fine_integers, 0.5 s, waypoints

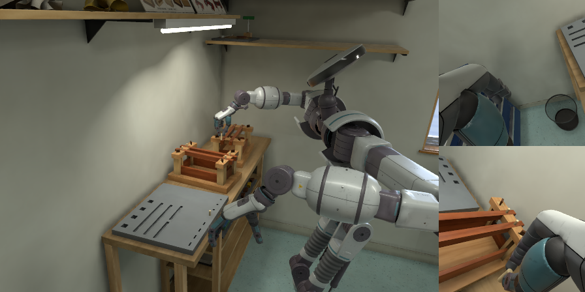R 502 -561 245, 6 3 -100, 98 21 7, 0, tips 21 43 153, 24 69 155, 8 56 79. L 478 496 264, 0 0 -100, -100 0 0, 119, tips 22 14 152, 30 -130 154, 6 -130 154. Base. Camera 563 1358 920, -2 -93 -37, -100 2 2
50249,-56091,24457,19546,24207,939,0,2124,4347,15279,2444,6872,15528,850,5564,7921,47825,49637,26450,22202,-22202,-14,11900,2152,1359,15193,2990,-12963,15358,580,-13016,15447,0,0,0

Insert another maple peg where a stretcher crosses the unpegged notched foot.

48224,-66395,22542,19417,24263,981,0,2257,4909,15098,2535,6250,15329,845,5562,7906,47864,49645,26563,22212,-22211,-20,11900,2152,1358,15193,2991,-12961,15359,581,-13015,15447,4,2,-1
